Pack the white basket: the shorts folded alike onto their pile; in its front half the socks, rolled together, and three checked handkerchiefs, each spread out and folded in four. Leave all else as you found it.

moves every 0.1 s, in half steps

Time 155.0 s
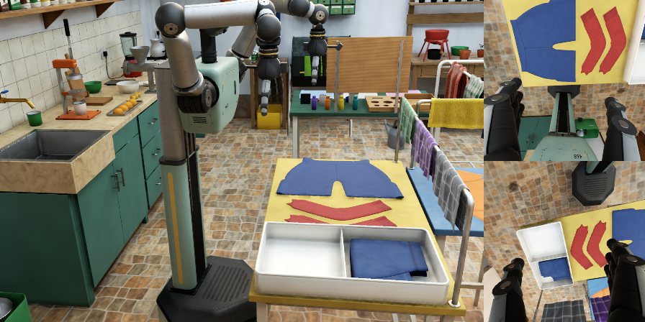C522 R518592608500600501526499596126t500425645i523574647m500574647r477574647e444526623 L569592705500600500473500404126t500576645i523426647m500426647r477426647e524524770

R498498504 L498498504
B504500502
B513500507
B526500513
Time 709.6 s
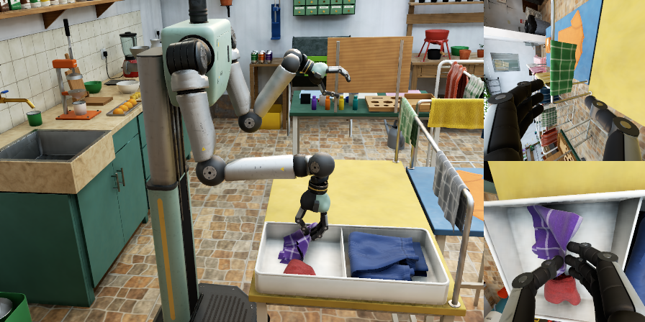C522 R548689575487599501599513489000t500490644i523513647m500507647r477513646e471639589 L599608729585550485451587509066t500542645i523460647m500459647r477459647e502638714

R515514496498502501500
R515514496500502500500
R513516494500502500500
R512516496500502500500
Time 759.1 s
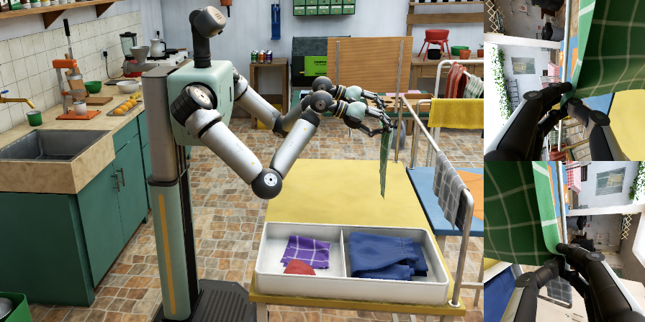C522 R616620622592536484535407494000t500492645i523497644m500508649r477496645e513653589 L626620680592535484465594506000t500504645i523502645m500489650r477503645e537656744

R498552501502500509500 L497554500502500509500
R496548501502500506500 L497548500502500509500
R494544502501500504500 L494542502
R491542502501500504500 L490542500501500504500
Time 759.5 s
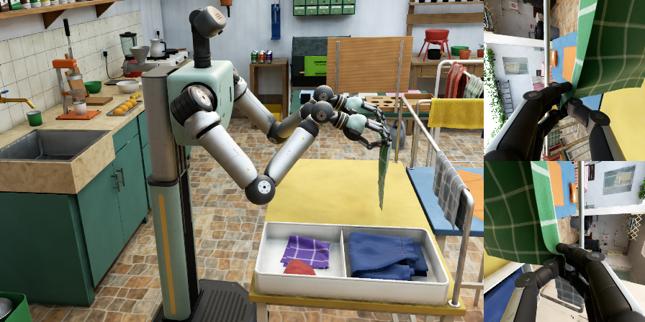C522 R616632623590541484540409493000t500492645i523497644m500508649r477496645e507659592 L626632680590541484460591507000t500504645i523502645m500489650r477503645e531662742

R484536503501500504500 L484536503501500504500
R478536505501500504500e481516505 L477536503501500504500e480514503
R473536504501500504500 L473536504501500504500
R469534507501500504500 L470532504501500504500
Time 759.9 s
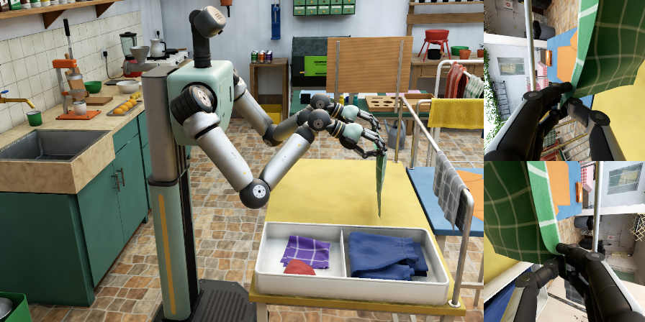C522 R612640623589544485543410493000t500492645i523497644m500508649r477496645e503662592 L622640681589544484457590508000t500504645i523502645m500489650r477503645e527665744

R468532505499500506500 L468532505501500504500
R468532505499500506500 L468532505501500504500
R471530505501500504500 L471532505502500506500
R471530505502500506500 L471532505502500506500
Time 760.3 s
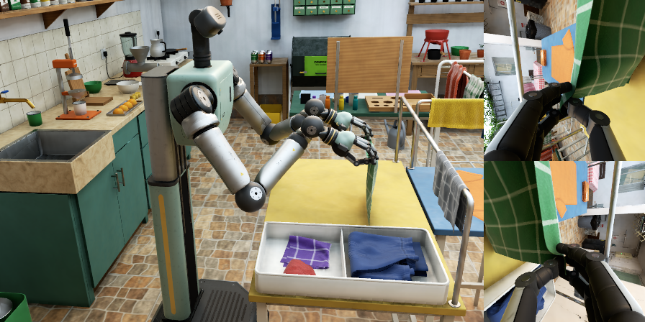C522 R606648624587547485546412492000t500492645i523497644m500508649r477496645e500662586 L616648682587547485454588509000t500504645i523502645m500489650r477503645e525665751

R469530507 L470530504499500506500
R469530507501502504500 L468530505501498504500
R469530507501500504500 L468528505501500504500
R469528507501500504500 L469528507501500504500
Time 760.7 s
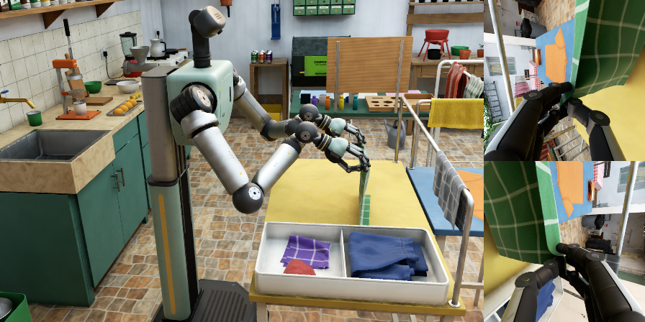C522 R600655625585550485549413492000t500492645i523497644m500508649r477496645e497661581 L610655683585550485451586509000t500504645i523502645m500489650r477503645e524664757

R465528508499500506500 L465530505501500504500
R470522504501500504500 L471522505501500504500
R480516503 L480514501
hold
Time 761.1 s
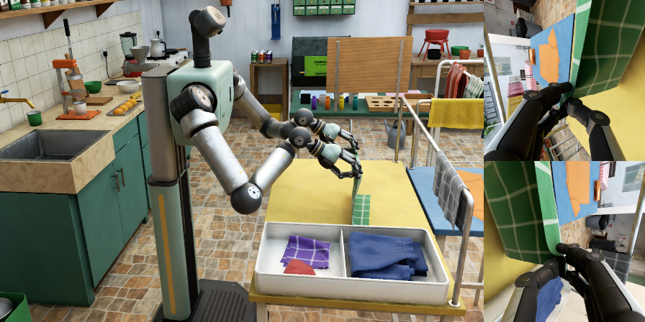C522 R594661626584553486552415491000t500492645i523497644m500508649r477496645e497658576 L604661684584553485448585509000t500504645i523502645m500489650r477503645e525662762

R498498501498500501500 L497498500
hold
hold
R483510504501500502500 L483510501501500502500
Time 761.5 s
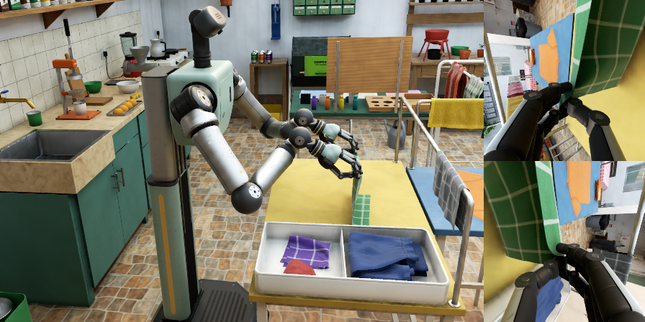C522 R594661626584553486552415491000t500492645i523497644m500508649r477496645e497658576 L604661684584553485448585509000t500504645i523502645m500489650r477503645e524662762

R469522507 L470522504
R465526508500500503500e514460460 L464526506501500504500
R465524508501500504500e515452458 L464526506
R465526505502500506500e509462467 L465528505501500504500e520466528
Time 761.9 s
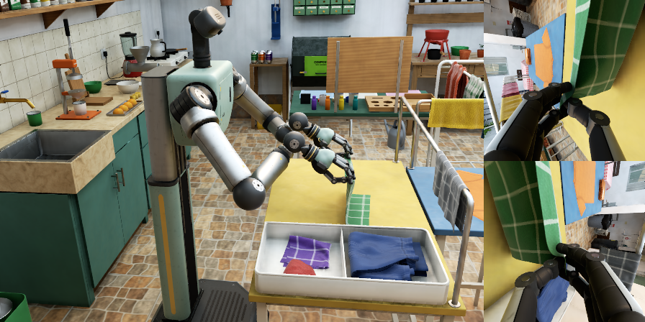C522 R589666627583554486554416491000t500492645i523497644m500508649r477496645e500650568 L598666685582555485446584510000t500504645i523502645m500489650r477503645e528656768

R465528508502500506500e510470477 L465528505501500504500e523458528
R465526510501500504500e509470482 L465526505501500504500e523460525
R463526509501500504500e509470482 L464526506499500506500e522462518
R465528508501500504500e510474487 L464526506499500506500e521464514
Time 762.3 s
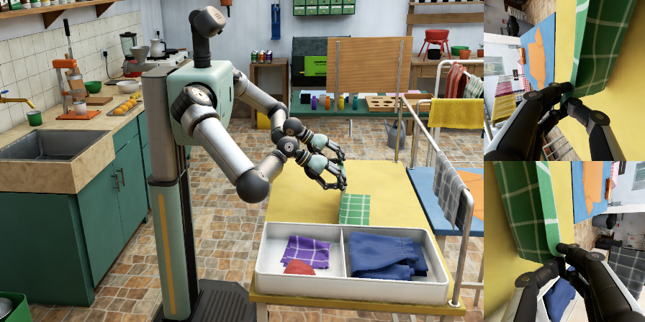C522 R581673629580558486557418490000t500492645i523497644m500508649r477496645e503641562 L591674687580558486443582510000t500504645i523502645m500489650r477503645e534645774

R465528508501500504500 L464528503501500504500e523462510
R463528509501500504500 L463530504502500506500e527458504
R462530507501500504500 L461530503e531460493
R462532507501500504500 L461530506501500504500e533458487
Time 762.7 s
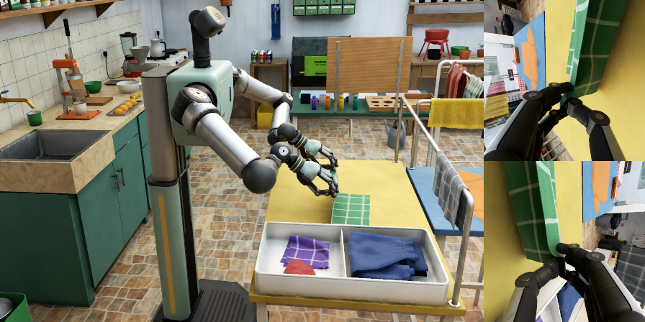C522 R574681630579560486559420490000t500492645i523497645m500508649r477496645e508632561 L584681688579560486440580510000t500504645i523502645m500489650r477503645e541635775

R463530509501500504500 L460530504501500504500e530458486
R463530509499500506500 L460530504501500504500e527460486
R461530508499500506500 L461532506501500504500
R461530508501500504500e518480509 L461532506501500504500
